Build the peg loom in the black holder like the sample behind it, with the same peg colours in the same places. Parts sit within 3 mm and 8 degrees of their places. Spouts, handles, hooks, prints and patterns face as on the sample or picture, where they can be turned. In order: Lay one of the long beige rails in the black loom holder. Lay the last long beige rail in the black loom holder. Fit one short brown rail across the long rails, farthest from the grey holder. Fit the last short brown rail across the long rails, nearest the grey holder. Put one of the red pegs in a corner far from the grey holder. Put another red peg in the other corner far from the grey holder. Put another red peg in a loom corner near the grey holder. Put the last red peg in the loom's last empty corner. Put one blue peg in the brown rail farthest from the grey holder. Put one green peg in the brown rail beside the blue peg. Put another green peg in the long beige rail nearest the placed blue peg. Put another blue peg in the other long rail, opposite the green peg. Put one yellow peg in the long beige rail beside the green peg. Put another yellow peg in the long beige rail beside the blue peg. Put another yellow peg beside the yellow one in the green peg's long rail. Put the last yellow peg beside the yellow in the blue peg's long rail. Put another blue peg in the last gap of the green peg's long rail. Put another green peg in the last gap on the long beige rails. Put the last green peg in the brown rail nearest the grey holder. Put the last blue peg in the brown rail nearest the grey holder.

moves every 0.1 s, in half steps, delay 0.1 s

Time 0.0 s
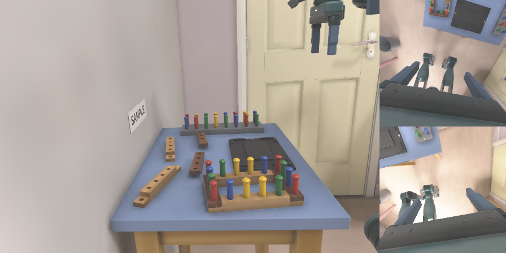C517 R592513453501600500507500600110e650470500 L582492372500600500508500600110e583449297

hold
B504500500
B515499500
B529499500
B542498499
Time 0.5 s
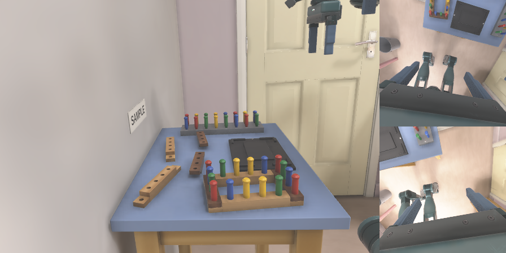C517 R589513454501600500507500600110e647470501 L579492372500600500508500600110e580449298

B552497499
B557497499
B558498499
B555498499
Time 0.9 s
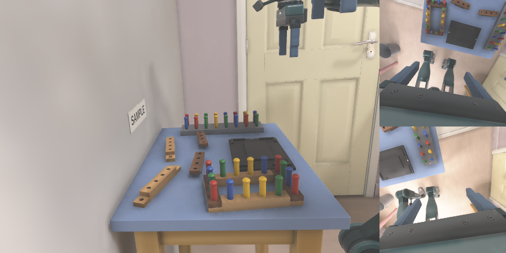C517 R565513457501600500507500600110e626470503 L555492375500600500508500600110e558449301

B549498499
B539498500
B526498500
B511499500
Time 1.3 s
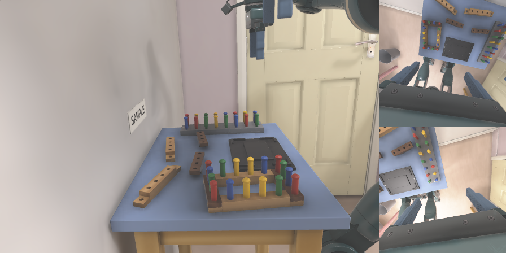C517 R545514459501600500507500600110e604470506 L535492378501600500508500600110e536449303

hold
hold
hold
hold
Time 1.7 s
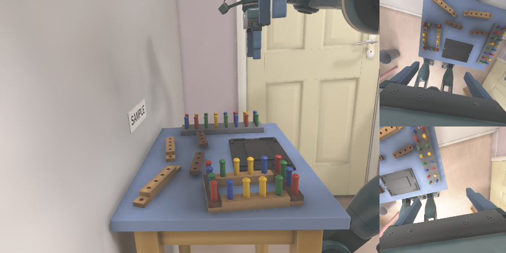C517 R544513459501600500507500600110e602470506 L534492378500600500508500600110e534449304

hold
hold
L494508500500496500460
L486518499500490500460
L474534498500482500460
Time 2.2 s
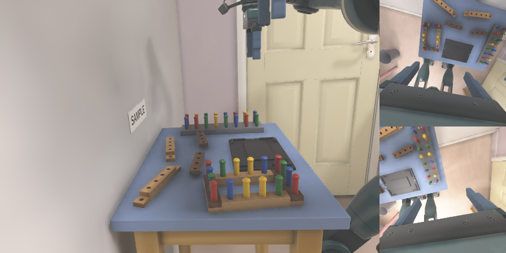C517 R544513459501600500507500600110e602470506 L533493378500600500507500600104e534450304

L462548497500474500460
L454560497500468500460
L452568497500466500460
L452572497500466500463
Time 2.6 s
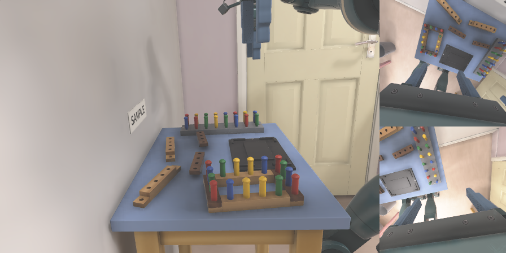C517 R544513459501600500507500600110e602470506 L526503378500600500489501599068e532455303

L450572496500466500500
L450572496502464502500
L452572497502464502500
L450572496500466500500e493528508
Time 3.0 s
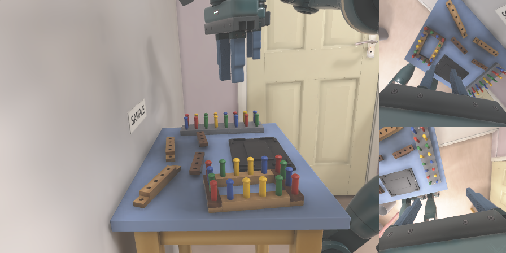C517 R544513459501600500507500600110e602470506 L515519377500600500462500593032e529463303

L450570496500466500500
L450570496500466502500
L452570497500466502500
L452566497500466500500
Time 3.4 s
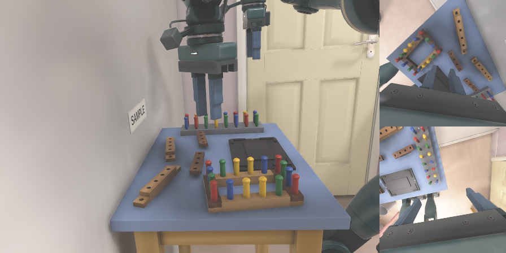C517 R544513459501600500507500600110e602470506 L504535376500600500439500579031e528470305

L450562496502466500500
L450554496502466502500
L452546497500466502500
L454536497500468500500
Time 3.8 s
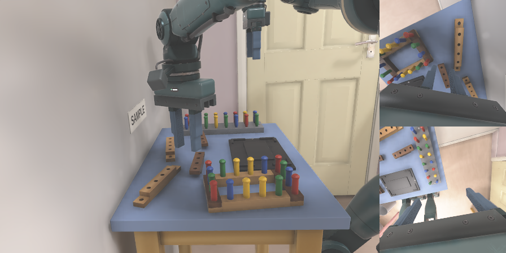C517 R544513459501600500507500600110e602470506 L493549375500600501420500560031e527478310

L458528497500470500500
L470518498500478502500
L484510499500488502500
L492504499
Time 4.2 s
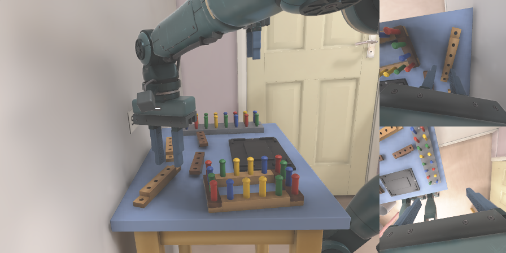C517 R544513459501600500507500600110e602470506 L484555375500600500409500541031e527484315

hold
hold
hold
L490500495500498500500
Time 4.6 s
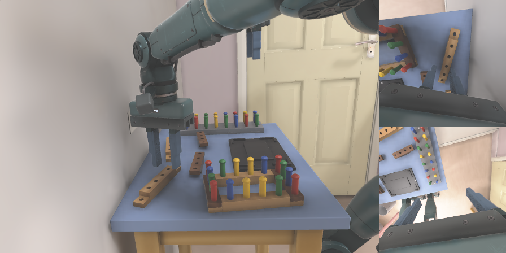C517 R544513459501600500507500600110e602470506 L483556375500600501408500540031e527484315

L482504493
L486518495
L492530497
L496528498
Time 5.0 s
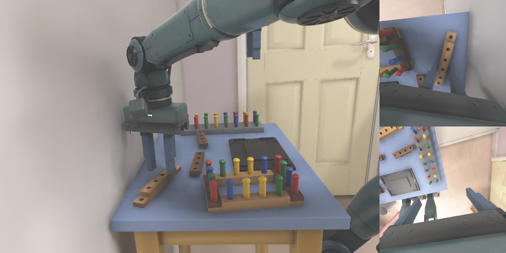C517 R544513459501600500507500600110e602470506 L480558374500600501408500539031e527485317

L498518498
L500512500
hold
L500502500
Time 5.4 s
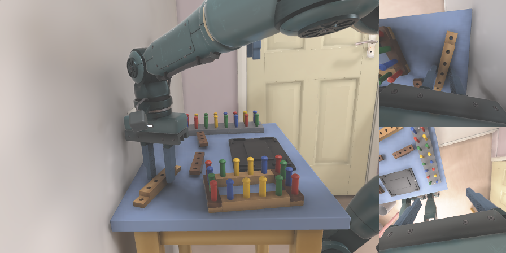C517 R544513459501600500507500600110e602470506 L480562374500600501408500539031e527488318

L500500500500500500469
hold
hold
hold
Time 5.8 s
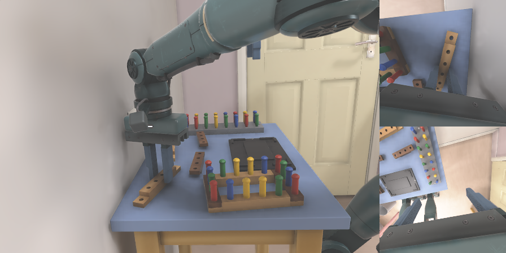C517 R544513459501600500507500600110e602470506 L480562374500600501408500539021e527488318

L500498500
L502486500
L506468502500498500500
L517444513500496500500
L534430526500494500500
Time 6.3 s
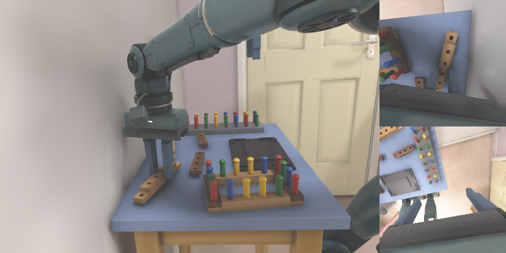C517 R544513459501600500507500600110e602470506 L481559374500600501408500539021e527486317

L555444540500488500500
L573466551500484498500
L580486556500484498500
L582496558500484500500
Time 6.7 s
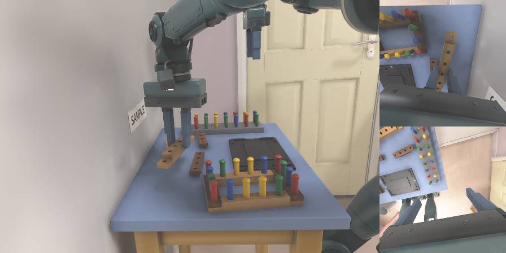C517 R544513459501600500507500600110e602470506 L492547382500600500405500531021e527479316

L582500560500484500500
L580502558500482498500e504490534
L578514556502484498500
L574528553500486500500
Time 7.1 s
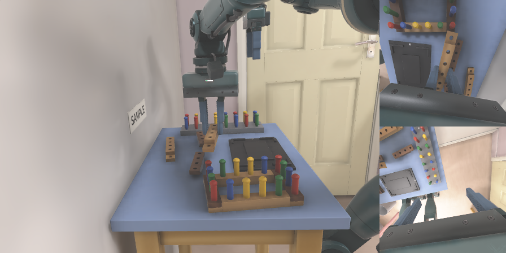C517 R544513459501600500507500600110e602470506 L510547395500600500402500518021e527477323

L561542544500488500500
L544546531500490500500
L525536516
L510522507502498500500
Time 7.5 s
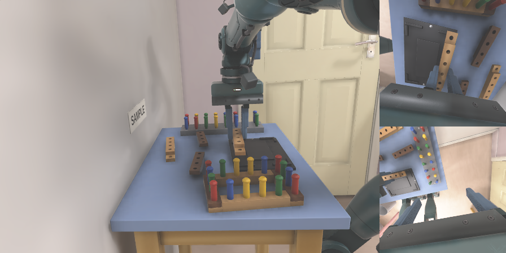C517 R544513459501600500507500600110e602470506 L524555404500600500400500509021e528480332

L502510500
hold
L498500500
hold
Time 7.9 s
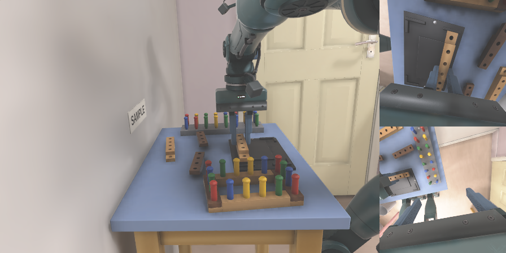C517 R544513459501600500507500600110e602470506 L525558405500600501400500508021e528482332

hold
L498500500498500500500
hold
L498506500
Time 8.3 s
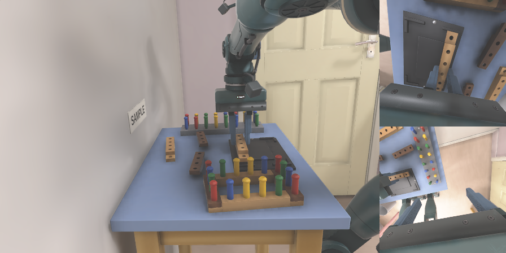C517 R544513459501600500507500600110e602470506 L525558405500600500400500508021e528482333

L500514500
L500514502
L498510504
hold
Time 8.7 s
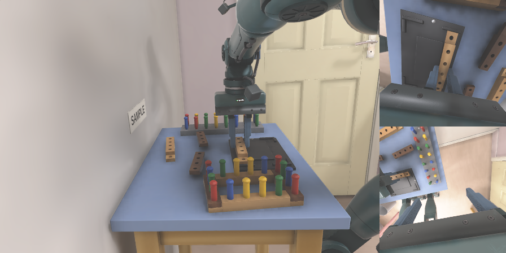C517 R544513459501600500507500600110e602470506 L524560405500600500400500508021e529483333

hold
L498504502
hold
L498504502500500500510
hold
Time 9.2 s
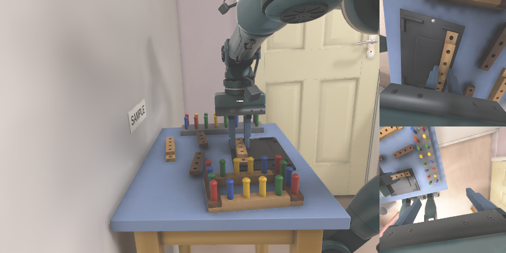C517 R544513459501600500507500600110e602470506 L524561405500600500400500508021e529484333

hold
hold
R498500498500500500460 L500496500
R492504495500504500460 L500484500
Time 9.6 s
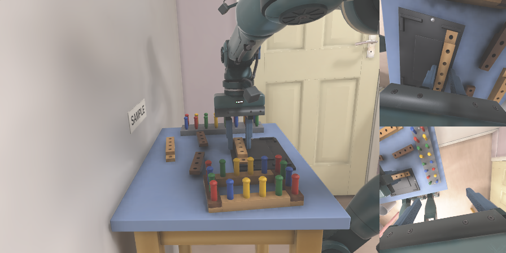C517 R544513459501600500507500600110e602470506 L524561406500600500400500508031e529484334

R487508491500510500460 L498466498
R473516480500520500460 L499438490
R460524471500528500460 L498416478
R452532467500532500461 L497410460
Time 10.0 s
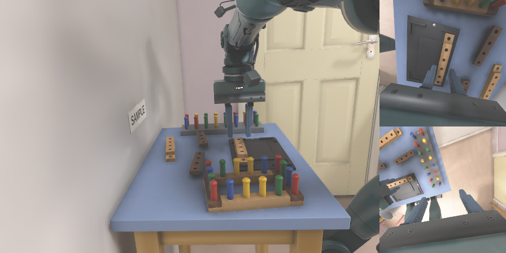C517 R540516456501600500518500598074e597468505 L524551404500600500400500508031e528479332

R448540464500534500500 L496416444500500500540
R449546462500536502500 L495428429500500500540
R449548462500536502500 L494442417498500498540
R448548464500536500500e438492470 L493462407498500498537
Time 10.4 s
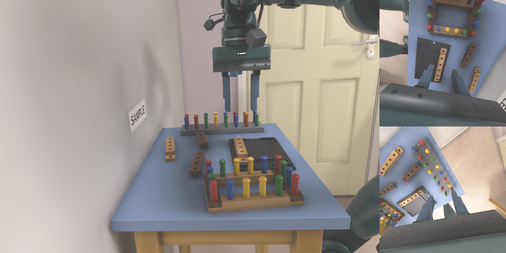C517 R529525448501600500544499590039e584465501 L523533390500600500400500508048e527469318

R448550464500536500500 L491482399
R449550462500536502500 L493496395
R449548462500536502500 L493500395e527496402
R448548464500536502500 L491500395e535494402
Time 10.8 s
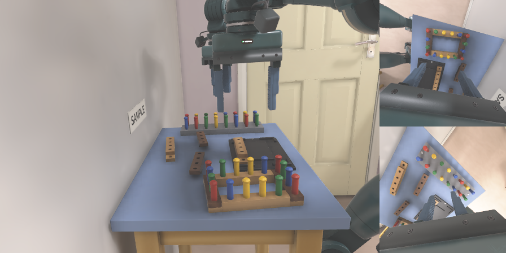C517 R517537440501600501567499574039e570465493 L521529368500600500400500508080e530466296

R448546464498536502500 L491500397
R448542464498536502500 L493502401
R449538462500534500500 L494502411
R449534462500534500500 L495500435
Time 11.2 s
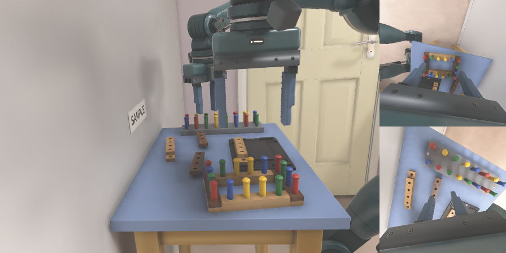C517 R506547431501600500585499553039e558469484 L520530346500600500400500508080e539466276

R448530464500536502500 L497500462
R448526466500536502500 L499500484
R448522464500536500500
R452516465500534500500
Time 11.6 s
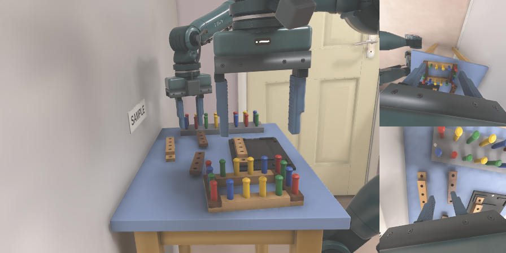C517 R494553423501600500596499528039e548473473 L519530338500600500400500508080e545467268

R456512469500530502500 L498500500
R467508478500520502500
R481506487500512502500 L500500500
R492502495500506500500
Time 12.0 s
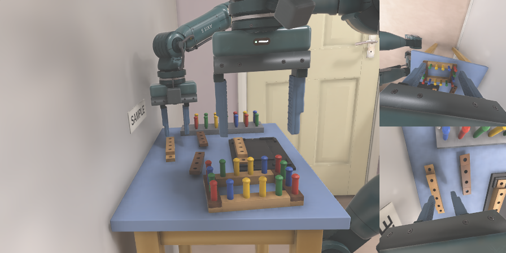C517 R486556417501600500600499508039e542477462 L519530338500600499400500508080e544467268

R498500500
hold
hold
hold
R490504495500500502500
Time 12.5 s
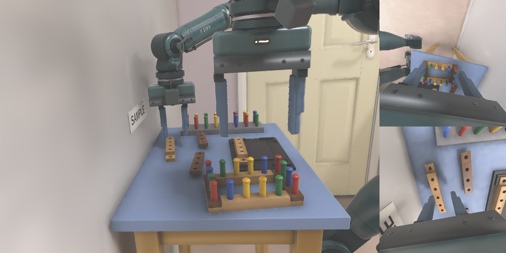C517 R485556417501600500600499507039e542477461 L519530338500600499400500508080e544467268

R483508491
R487522491
R492534495e491514481
R496532500
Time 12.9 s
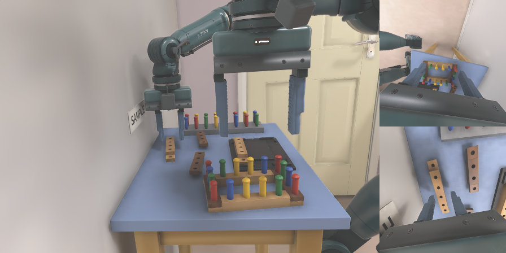C517 R483559415500600500600500507039e540479458 L519530338500600499400500508080e544467268

R498520498
R500512500
hold
hold
